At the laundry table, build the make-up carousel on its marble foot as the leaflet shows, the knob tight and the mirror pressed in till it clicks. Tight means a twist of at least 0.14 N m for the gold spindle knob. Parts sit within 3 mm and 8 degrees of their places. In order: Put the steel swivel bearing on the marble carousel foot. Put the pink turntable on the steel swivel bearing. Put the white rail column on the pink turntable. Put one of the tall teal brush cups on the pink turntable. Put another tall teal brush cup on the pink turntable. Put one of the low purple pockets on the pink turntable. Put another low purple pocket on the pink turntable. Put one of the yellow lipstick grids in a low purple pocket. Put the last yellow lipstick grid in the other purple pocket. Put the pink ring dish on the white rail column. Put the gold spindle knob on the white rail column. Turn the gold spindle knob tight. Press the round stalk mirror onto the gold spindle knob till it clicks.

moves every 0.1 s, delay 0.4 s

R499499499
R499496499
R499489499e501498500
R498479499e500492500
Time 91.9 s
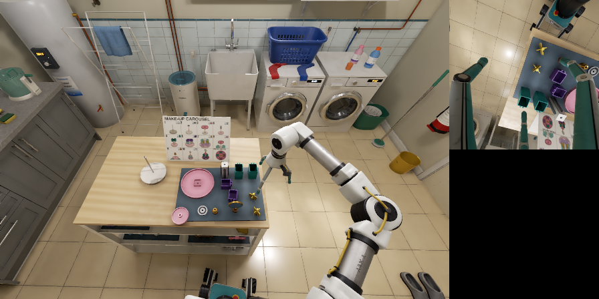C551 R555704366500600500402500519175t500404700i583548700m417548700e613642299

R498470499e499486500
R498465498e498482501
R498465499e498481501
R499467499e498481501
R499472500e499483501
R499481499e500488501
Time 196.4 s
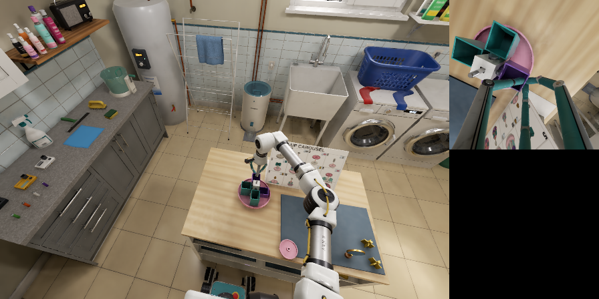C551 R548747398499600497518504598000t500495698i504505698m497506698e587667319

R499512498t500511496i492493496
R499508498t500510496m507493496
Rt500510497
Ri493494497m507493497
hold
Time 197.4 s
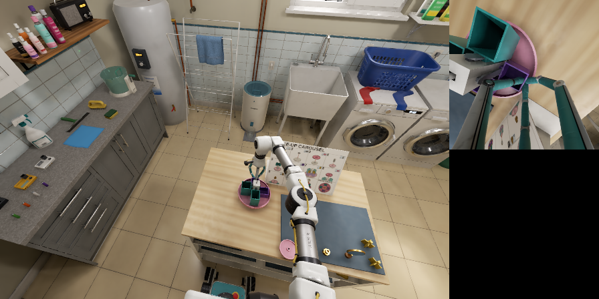C551 R548760399498599486518514597001t500494699i505505698m496506698e573674323

Rt500499500i501500500m499501500
Rt500498500i501501500m498501500
Ri502501499
Rt500498500i502501500m498501500
Rt500497500i502501500m498501500
Rt500496500i501500500
Rt500497500i502500501m497500501
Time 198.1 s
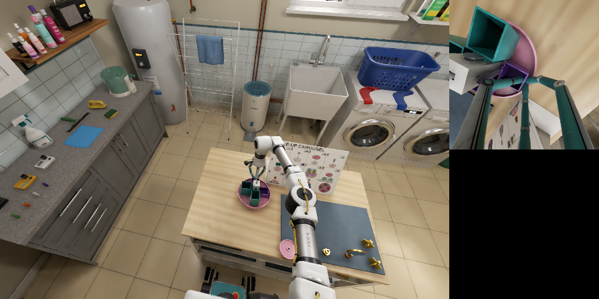C551 R548760399498599486518514597005t500492700i507506699m494507698e573674323

Ri502500501m497499501
R498498498i502500501m497499501
hold
Ri501500500
hold
hold
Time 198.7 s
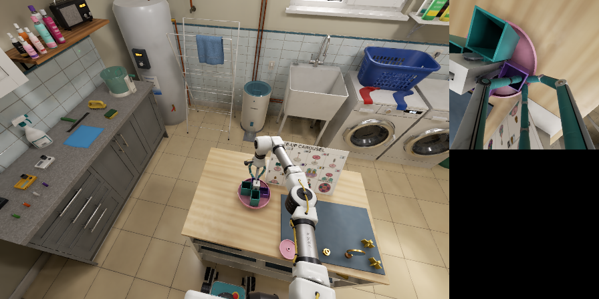C551 R548760399498599486518514597012t500487700i510507699m490507699e573674323

R499488499
R499476500
R501463500
R503456497
R510449490500502500500
R519445482500503500500t500498500i502501500m497501500
R531448472500505499500t500493500i507503500m493503500
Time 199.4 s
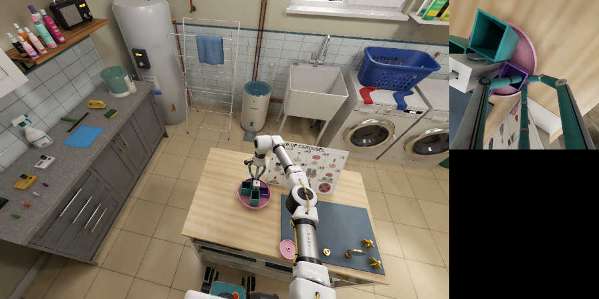C551 R548757399498599486518514597013t500487700i511507699m489507699e573672323

R541456464501506499500m494503500
R548469457501507499500
R552479454501508499500
R554489452500508499500
R554496452500509499500
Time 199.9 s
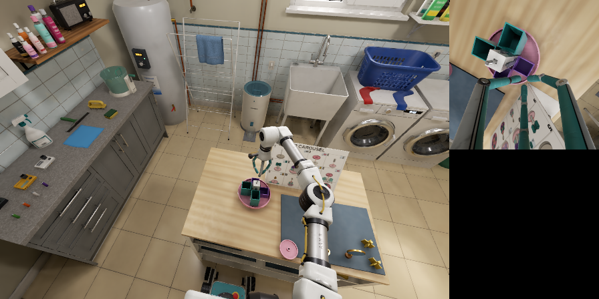C551 R554738395498599487521513597019t500484700i513508699m486508699e586663320

R554500451500509499500
R554503451500509499500
R554503451501508499500
R554503452501508499500
R554503452501508499500
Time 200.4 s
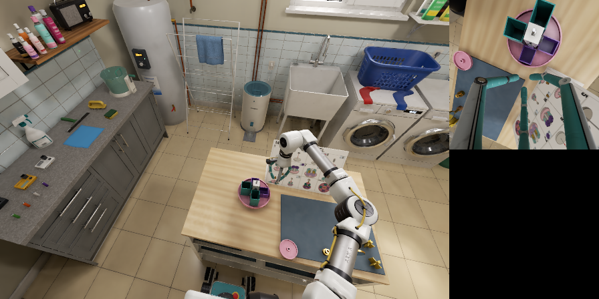C551 R574730378498599489531511594027t500480700i518510699m483510699e612660304

R555503452501509499500
R555503452501509499500
R555503452501509499500
R554504452501508499500
R554504452501508499500
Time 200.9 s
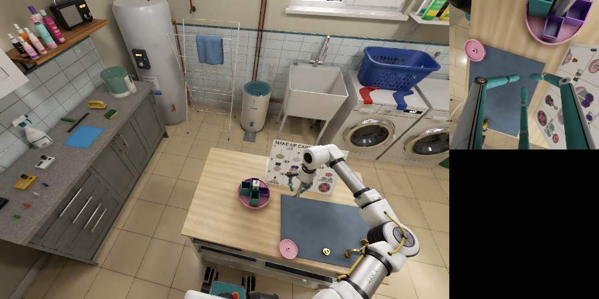C551 R596731359498600491542509590027t500480700i518510699m483510699e631661283

R554503452501508499500
R555503452501509499500
R555503452501509499500
R555503452501509499500
R554503452501508499500
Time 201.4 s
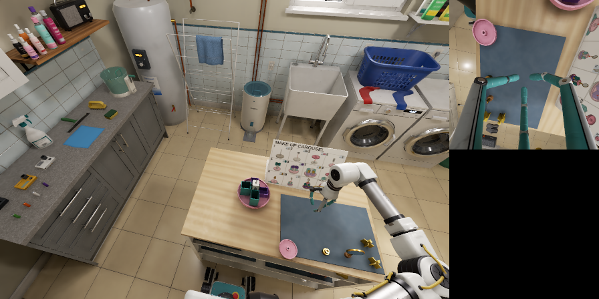C551 R620734339499600494554506584027t500480700i518510699m483510699e643661254

R554503451501508499500
R554503451501508499500
R555504452501509499500
R555505452501509499500
R555507453502509499500
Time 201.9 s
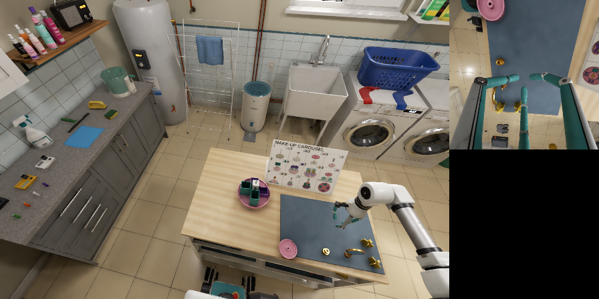C551 R640735322499600496563504578027t500480700i518510699m483510699e645660236

R553512453502508499500
R552517454502508499500
R547526457501507499500
R541532463501507499500
R529534473
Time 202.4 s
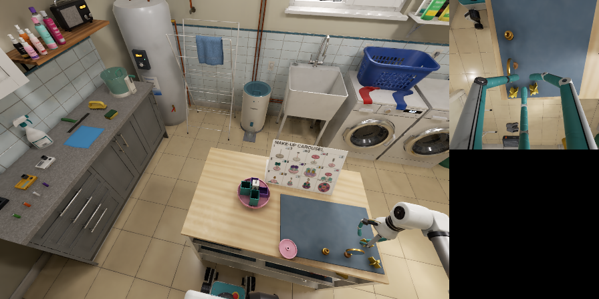C551 R663738303499600497572503570027t500480700i518510699m483510699e644658218

R517531483
R507520492
R501510497
hold
hold
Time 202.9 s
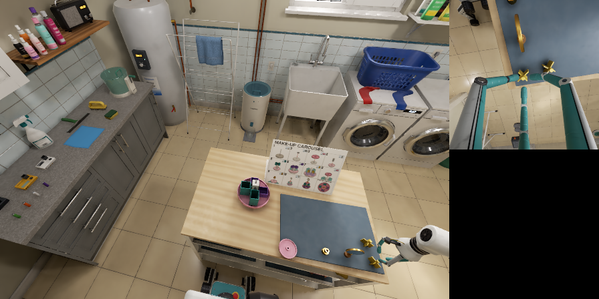C551 R682750287499600499579501562027t500480700i518510699m483510699e642656210

hold
hold
hold
R498498500
hold
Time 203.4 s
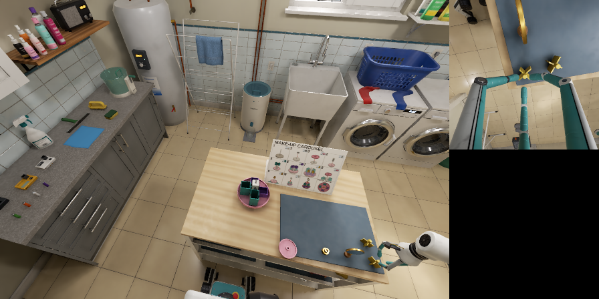C551 R683754286500600500579500562027t500480700i518510699m483510699e642656210

hold
R497508501
R497516501501501500500
R497521501
R498519500t500504500i498499500m502499500
R498513499500500500500t500506500i493496500m507496500
Rt500506500i491495500m504498500
Rt500506500i496498500m504498500
R498499500t500502500
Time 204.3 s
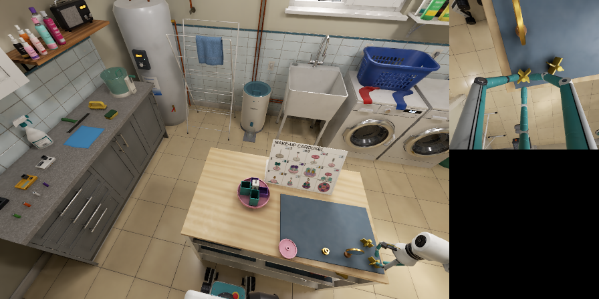C551 R683759287500600500579500561027t500480700i518510699m483510699e643657211

Rt500506498i495497498m508496498
Rt500502500i498499500m502499500
Rt500503499i498499499m502499499
Rt500506498i493496497m507496497
Rt500508497i490494496m510494496
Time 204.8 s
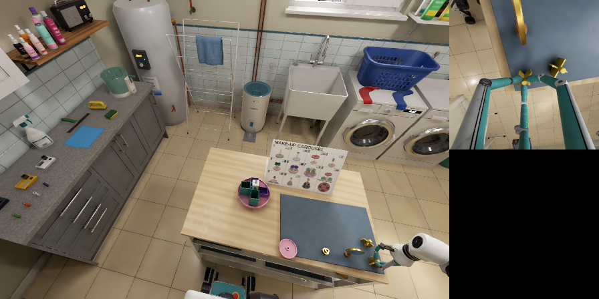C551 R683762286500600500579500561012t500488700i511506699m489507699e643657212

hold
R498493499
R498482499i491495497
R498466499
R498450499
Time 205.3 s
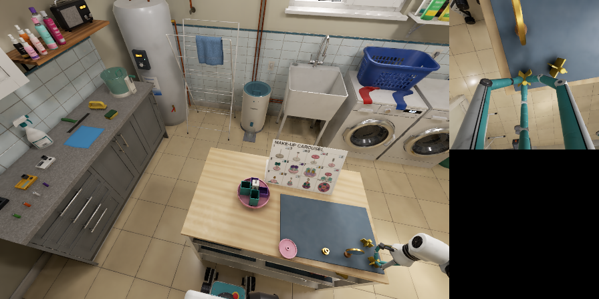C551 R683762287500600500579500561007t500491699i509505699m491506699e643657212

R495438502
R492431505500501500500
R485429510500502500500
R478431515500503500500
R469437521499503500500
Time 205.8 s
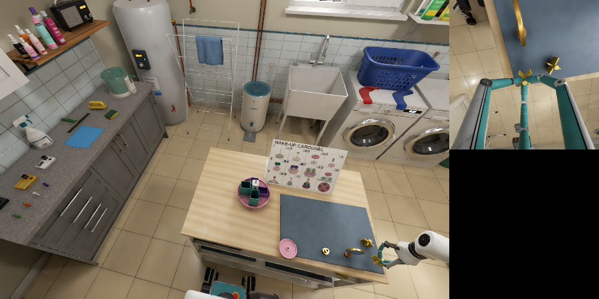C551 R683751287500600500579500561007t500491699i509505699m491505699e642656210

R462444528499504500500
R455453533499505500500
R450462538500506500500
R445471540500506500500
R442479542500507501500i490496497
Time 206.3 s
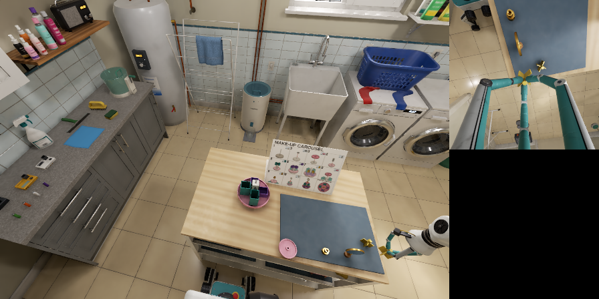C551 R676725292500600501581500559007t500491699i509505699m491505699e642654208

R441485543500507501500
R441488544500507501500
R440490544500507500500
R440491544500507500500
R440491544500507500500e498501552
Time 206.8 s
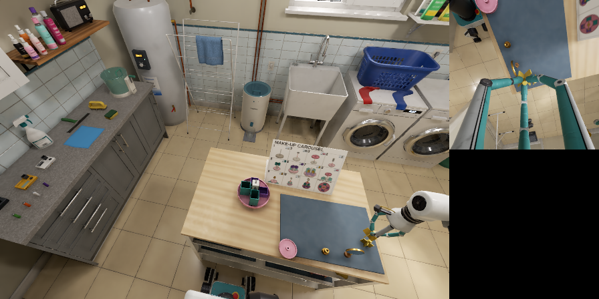C551 R653711310500600500586500551007t500491699i509506699m491505699e645656222

R440491545500506501500e495499553
R440490544500506501500e492497555
R440491544500506500500
R441491544501507500500
R441491544501507500500
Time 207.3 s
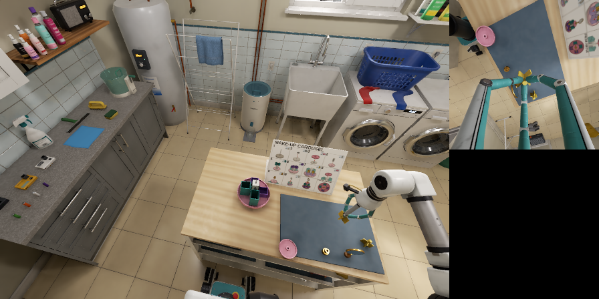C551 R632709326500600500590500543007t500491699i509506699m491505699e645659239

R440491544501507500500
R440491544500507500500e477490555
R440491544500507500500e474487554
R440491544501507500500e469485552
R440491543501507500500t500506498i490495496m509496497e467481550
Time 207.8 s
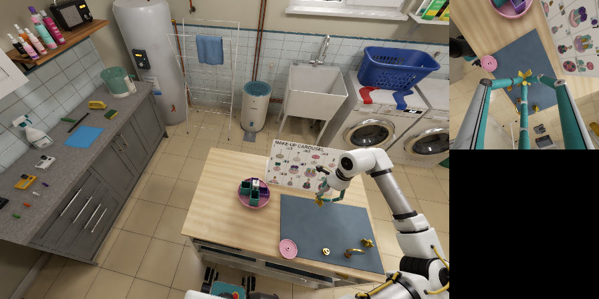C551 R609705344500600500594500535007t500491699i509506699m491505699e640658262

R440491543501507500500e463481550
R441491544501507500500
R440493544501507500500
R441499544501507500500
R441507543501506500500
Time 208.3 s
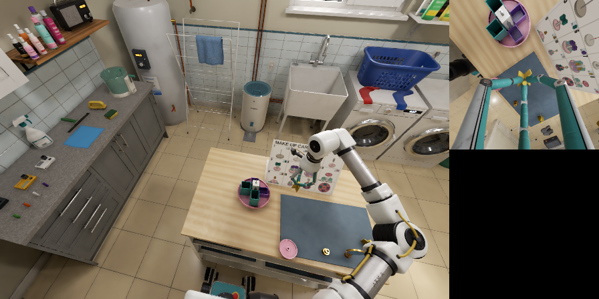C551 R586702362500600500597500525007t500491699i509506699m491506699e629654285

R444517541501506500500
R448529538501506500500
R456542532501505500500
R464554525501504500500
R474562518501503500500
